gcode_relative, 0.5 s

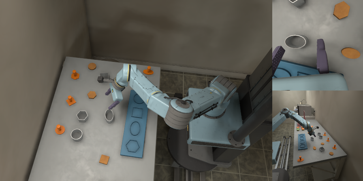R 630 60 114, 53 17 -83, 33 -94 2, 72. Base. Camera 498 733 1276, -1 -52 -85, -99 -8 6

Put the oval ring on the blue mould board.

G91 G1 X-3.3 Y15.3 Z-6.1 A0.0 B0.0 C-2.5 S72.0
